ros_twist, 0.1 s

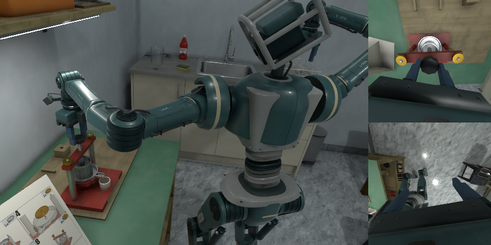R 292 -296 1291, 0 0 -100, 0 -100 0, 110. L 137 642 1042, 0 0 -100, 81 -59 0, 42. Base. Camera -639 503 1533, 84 -26 -49, -25 -97 8

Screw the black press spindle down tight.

right_twist: {linear: {x: 0.000, y: 0.000, z: 0.000}, angular: {x: 0.00, y: 0.00, z: 0.00}}
right_gripper: {position: 0.110}
left_twist: {linear: {x: 0.000, y: 0.000, z: 0.000}, angular: {x: 0.00, y: 0.00, z: 0.00}}
left_gripper: {position: 0.052}
cmd_vel: {linear: {x: 0.000, y: 0.000}, angular: {z: 0.00}}
